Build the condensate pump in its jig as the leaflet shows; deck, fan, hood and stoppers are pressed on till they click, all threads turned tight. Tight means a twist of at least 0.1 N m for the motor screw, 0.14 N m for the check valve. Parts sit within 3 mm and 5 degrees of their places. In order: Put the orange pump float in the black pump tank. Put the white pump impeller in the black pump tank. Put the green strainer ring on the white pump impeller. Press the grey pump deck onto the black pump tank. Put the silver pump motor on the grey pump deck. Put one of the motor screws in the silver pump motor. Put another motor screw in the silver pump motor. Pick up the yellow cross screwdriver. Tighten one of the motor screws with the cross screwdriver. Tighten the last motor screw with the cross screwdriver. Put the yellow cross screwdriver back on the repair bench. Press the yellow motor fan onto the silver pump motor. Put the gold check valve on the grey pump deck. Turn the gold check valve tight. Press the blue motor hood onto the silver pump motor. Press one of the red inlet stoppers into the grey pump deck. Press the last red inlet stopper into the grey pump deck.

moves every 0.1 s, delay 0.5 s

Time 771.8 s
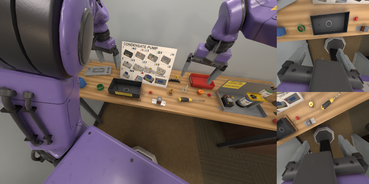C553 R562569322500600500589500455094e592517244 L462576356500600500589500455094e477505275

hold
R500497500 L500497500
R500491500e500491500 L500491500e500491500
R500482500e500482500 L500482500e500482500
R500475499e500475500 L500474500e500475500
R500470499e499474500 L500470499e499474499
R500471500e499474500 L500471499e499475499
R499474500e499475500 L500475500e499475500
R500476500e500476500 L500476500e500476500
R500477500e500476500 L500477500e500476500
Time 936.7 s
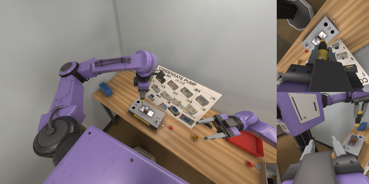C553 R571605277402506482482500598056e631566211 L507607327500600500491500600028e425571332

L500499499500440500500
L500499499500441500500e499488498
L500499500500441500500
L500500500500441500500
L500500500500440500500e499484496
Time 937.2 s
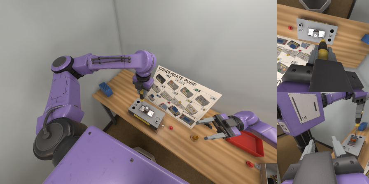C553 R571605277402506482482500598056e631566211 L507607327500600500412500548028e424563331

L501499499500440500500
L500499501499440500500e499486496
L500499502499440500500
L500500500500440500500e499487496
L500500500500440500500
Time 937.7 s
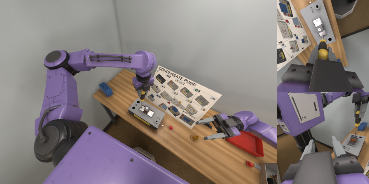C553 R571605277402506482482500598056e631566211 L507607327500600500411500454028e423556329

L500500499500440500500
L500499499500440500500e500484494
L500499499500440500500
L500499500500440500500
L500499500500441500500e502482492
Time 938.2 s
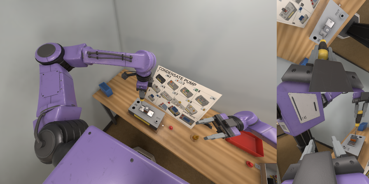C553 R571605277402506482482500598056e631566211 L507607328500600500489500401028e423549327

L500499500500441500500
L500500500500440500500e502482491
L500500500500440500500
L500500500500440500500e504480489
L500499500500440500500
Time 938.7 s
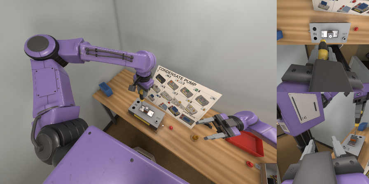C553 R571605277402506482482500598056e631566211 L507607327500600500577500436028e424540324

L500499500500444500500e505482489
L499499501500462500500
hold
L500500499501496500500
hold
